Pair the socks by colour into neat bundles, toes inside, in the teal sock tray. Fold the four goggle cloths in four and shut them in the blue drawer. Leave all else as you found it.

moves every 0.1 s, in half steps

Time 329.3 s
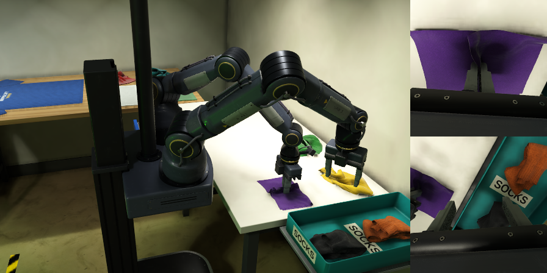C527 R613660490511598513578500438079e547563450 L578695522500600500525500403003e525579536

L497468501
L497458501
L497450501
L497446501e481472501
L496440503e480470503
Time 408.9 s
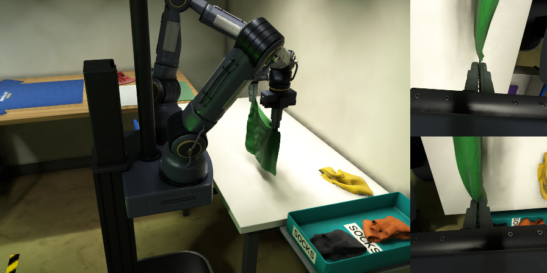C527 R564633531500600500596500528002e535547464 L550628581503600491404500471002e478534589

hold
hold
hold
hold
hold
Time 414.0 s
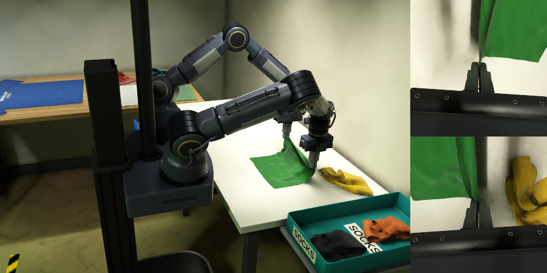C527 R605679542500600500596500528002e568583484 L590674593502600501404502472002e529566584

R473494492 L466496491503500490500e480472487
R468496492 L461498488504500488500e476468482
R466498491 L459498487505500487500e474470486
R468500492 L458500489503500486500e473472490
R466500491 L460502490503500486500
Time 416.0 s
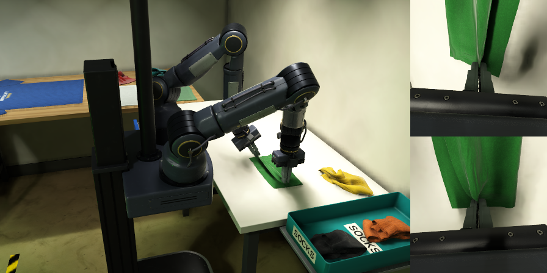C527 R580692535500600500596500528002e565577481 L560691585552584515420554476002e527564564

R497498501
hold
hold
hold
L499498502
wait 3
R500506500 L497502501
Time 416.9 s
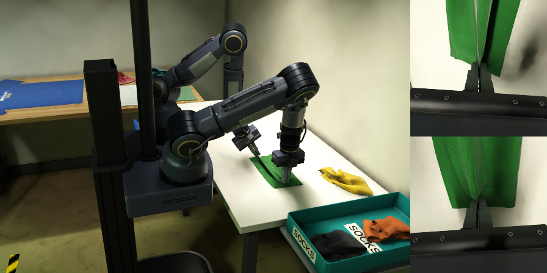C527 R580692535500600500596500528002e565577481 L560691585552584515420554476002e527564564

R502514501 L499504502
R502516501 L499506502
R502514501 L497506501
R500508500
hold
hold
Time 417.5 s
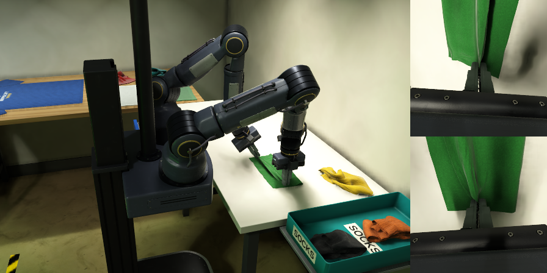C527 R581695535500600500596500528002e566580482 L560692585552584515420554476002e528566564

R491504500500500500514 L497500501500500500514
R486504497500500500532 L496498500
R480504496 L494498499
R478504495 L494498499
hold
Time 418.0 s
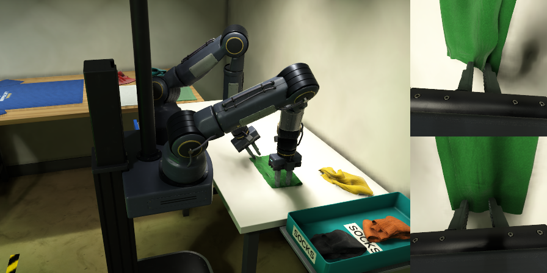C527 R577695534500600500596500528034e566578483 L559692585552584515420554476016e528566564

hold
R496502498
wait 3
R496500500 L492498498499500502500
R496496500 L486496497500500504500
R496490500 L482494495498500508500
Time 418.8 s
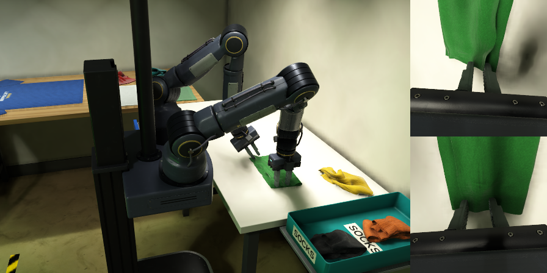C527 R577695534500600500596500528034e565578483 L559692585551585515419553476016e528565564

R498484499 L478494495496500512505
R498478499 L478488495494500515500
R498472499500500500503 L482482495494498519513
R498464499 L488476498492494523500
R498460499500500500505 L490468497489488524508
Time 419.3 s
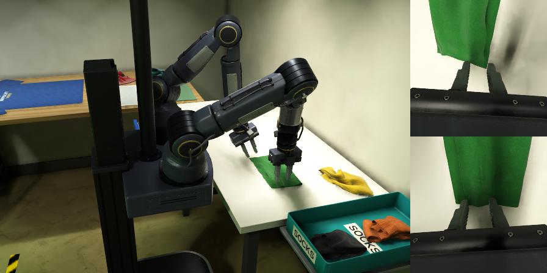C527 R577689534500600500596500528034e563574480 L554689584538592512413540473029e521557569

R499462497 L492464498491484520500
R500464496 L494462499494484519503
R500470496 L498466499496484516500
R499480497 L498476499497488510500
hold
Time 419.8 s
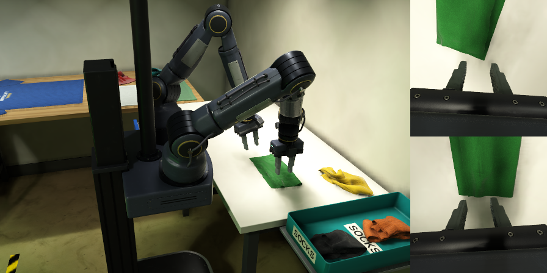C527 R577680533500600500596500528039e560569477 L553679583519598509412521457040e513549570

hold
R497498501 L498500499500500500500
L498498499
hold
R500498500 L499498502500498500500
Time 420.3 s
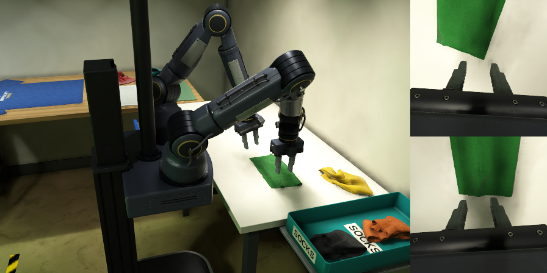C527 R577679533500600500596500528039e560568477 L553679583519598509412521456040e513549569

R509494500500508500500 L501500498499494502500
R521490500503516499500 L505500496498488504504
R532486499503522499500 L510500494497480505500
R541482500503530499500 L513498493495474504506
R543480501504534500500e505508491 L514498492495472504500e509512475
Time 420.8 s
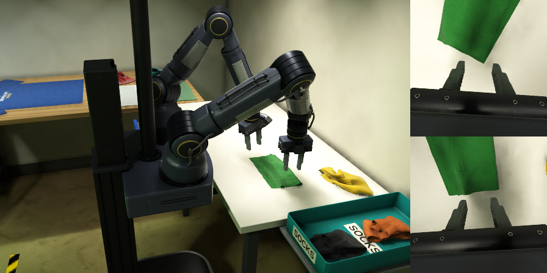C527 R585676533500600502600499508039e560568476 L555679582514599509421516441046e514551567

R543480501504534500500 L512500491495472504500
R545482501503532499500 L515500490495472504503
R544484503503532499500 L515500490495470504505
R542488507503532499500 L513500489495472504500
R542488507504534497500 L513500489495472504500
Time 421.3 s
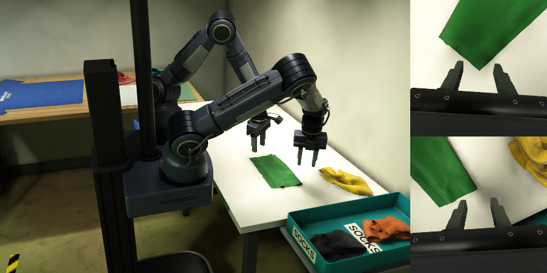C527 R598672534502600505597500477039e561570476 L560679579507599508439510421051e516554560

R540490506504534497500 L513500489496472503500
R541490509505534498500 L512502486496474503504
R540494510505532498500 L512502486496474503500
R539498512504532497500 L514500487497472501500
R540498515504534497500 L515500485497472501500
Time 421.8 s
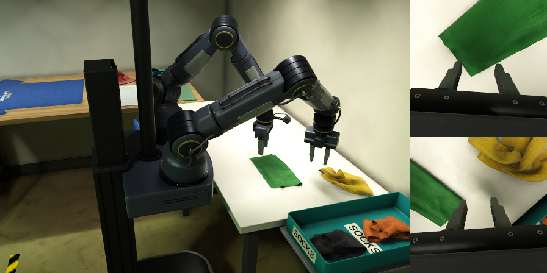C527 R610671536505600508585500447039e562572479 L564680575503600506462506408055e519558556

R540498515504534497500 L513502484497470501500
R537498516503532495500 L514502483497470501500
R536500517503532495500 L515502481497468501503e507520474
R538500518505532496500 L515504481496468500500e509522475
R538502518504534493500 L515506481496468500504
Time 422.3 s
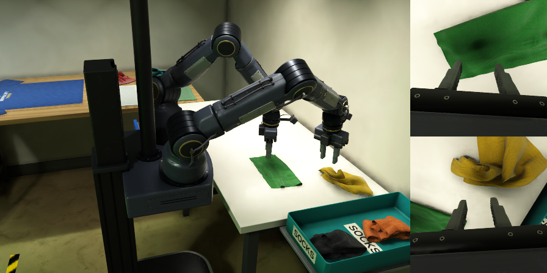C527 R619671540510599509566500425039e564576486 L568681570501600504488504401055e520562549

R537502520504534493500 L515506481497468501500
R534502521504532493500 L513506480498470499505
R535502519504532493500 L513506480496474498500
R533504518504532493500 L510508481496476500500
R532504520502532492500 L511510483498478499500
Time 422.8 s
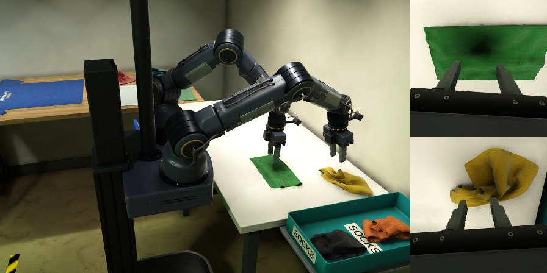C527 R631672546520598507536499407039e566581494 L573683565500600501518501402060e522567545

R532506520502532492500 L510514482498482499500
R531508519502532492500 L507514483498488499500
R529510518502532492500 L503518486500492500503
R522514514502526492500 L503522490
R515518510501518494500 L501526494
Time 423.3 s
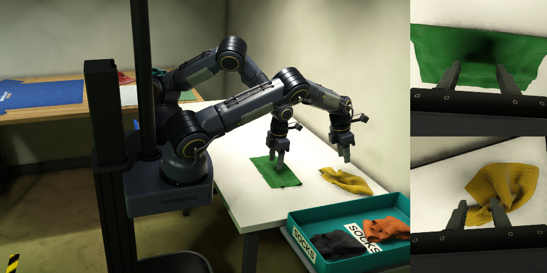C527 R639676551527596502509500400039e566587504 L575689561500600501526501403063e524572542

R508516507500512496500 L499524497
R505512503500508496500 L498518499
L498508499
R499500502 L498500499498500499500
hold
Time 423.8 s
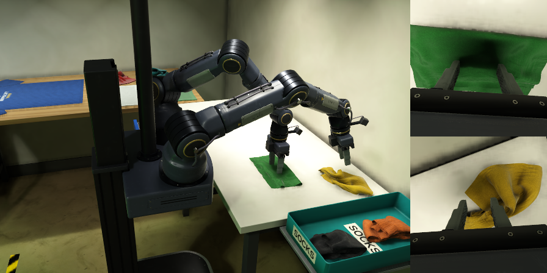C527 R640679552530596501504500400039e566590507 L575692560500600500526500403063e526575542

L497498501
L497500501
L497506501
L498510499
L498512499
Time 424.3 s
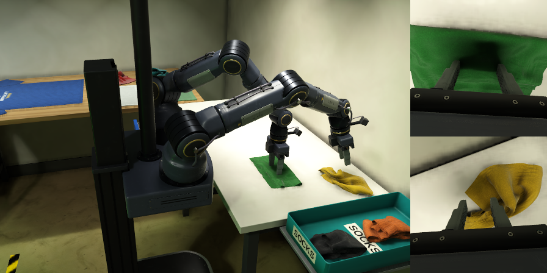C527 R640679552530596501505500400039e566590507 L575694560500600500526500403063e527575542

L498512499
hold
L497502501500500500497
L497502501500500500496
L497502501500500500509
hold
L497502501500500500490
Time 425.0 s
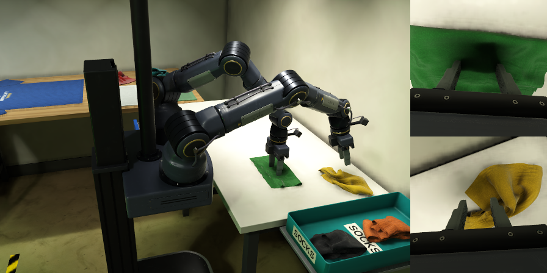C527 R640679552530596501505500400039e566590507 L575695560500600500526500403059e527576542

L497502501500500500503
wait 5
L497502501500500500490
L497502501500500500490
L497502501500500500490
L497502501500500500491
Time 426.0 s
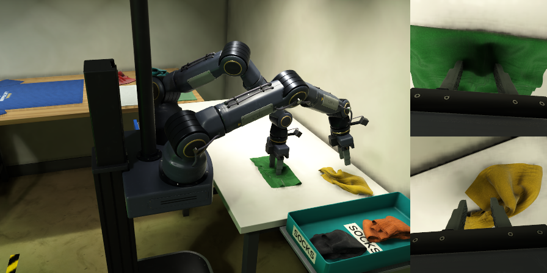C527 R640679552530596501505500400039e566590507 L575695560500600500526500403052e527576542

hold
hold
hold
hold
hold
hold
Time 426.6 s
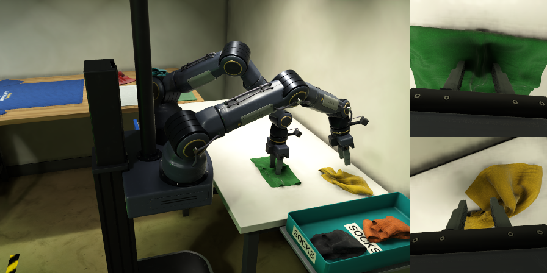C527 R640678552530596501505500400039e566590507 L575695560500600500526500403046e527576542

L498502499500500500490
L498502499500500500490
L497502501500500500495
hold
hold
hold
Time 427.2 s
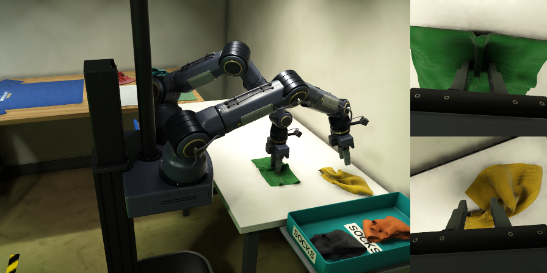C527 R640678552530596501505500400039e566590507 L575695560500600500526500403031e527576542

L497502501500500500490
L497502501500502500490
L497502501500502500494
L497502501500500500500
hold
hold
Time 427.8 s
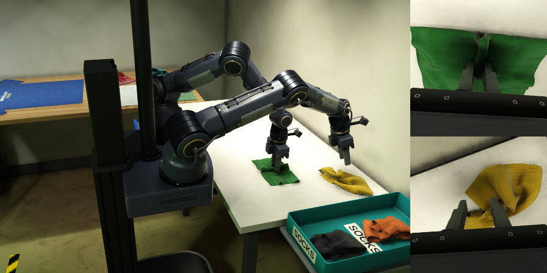C527 R640678552530596501505500400039e566590507 L575695560500600500526500403016e527576543

L496502500500500500492
L496502500500500500492
L497502501
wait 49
L495498504500500500520
L494492506e497500496
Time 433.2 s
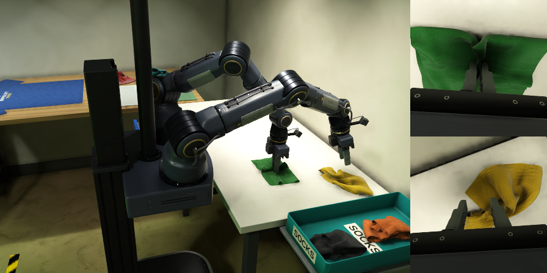C527 R640679552530596501505500400039e566590507 L575695560500600500526500403005e527576543

hold
hold
hold
hold
hold
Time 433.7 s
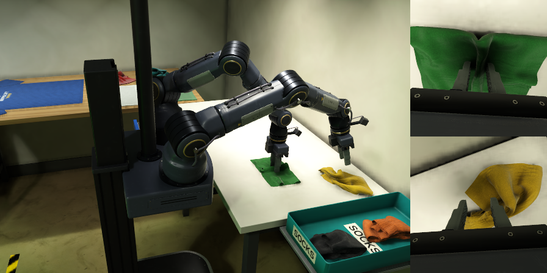C527 R640678552530596501505500400039e566590507 L575694561500600500526500403026e527576542

hold
L498504499
L498508499
L499506502
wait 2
L497502501500500500490
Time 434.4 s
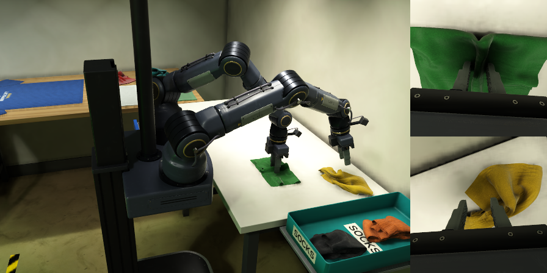C527 R640678552530596501505500400039e566590507 L575695561500600500526500403026e527576542

L497502501500500500490
L497502501500500500490
hold
hold
L498502499500500500496
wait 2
